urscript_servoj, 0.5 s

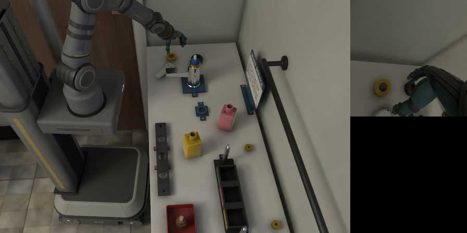R joints -57 20 -14 118 28 7 -26, 385 326 91, 1 -1 -100, 73 69 0, 65, tips 12 1 104, 18 78 105, 3 78 105. Torso joints 487. Base. Camera 428 -743 1007, -2 60 -80, 100 4 0
servoj([-0.9902, 0.3415, -0.2454, 2.0612, 0.4950, 0.1147, -0.4515])
rq_move(50)
set_thumb([0.012, 0.001, 0.104])
set_index([0.018, 0.078, 0.105])
set_middle([0.003, 0.078, 0.105])
set_torso([0.487])
set_base([0.000, 0.000, 0.0000])

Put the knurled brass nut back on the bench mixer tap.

servoj([-0.5780, 0.4375, 0.2263, 2.0143, 0.5371, 0.0768, -0.7511])
